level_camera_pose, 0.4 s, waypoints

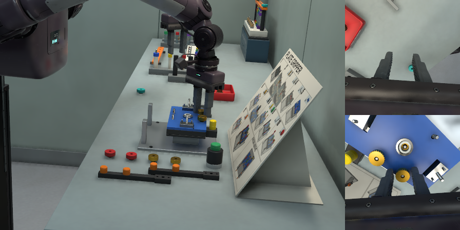R 112 444 1392, 0 100 0, -63 0 77, 33. L 35 343 1728, 0 100 0, -83 0 -56, 36. Base. Camera 525, 2 32 95, 100 -6 0
R528611598500600500437500577033 L509586682500600500417500444036 B500500500

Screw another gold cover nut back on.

R528611598500600500400500499033
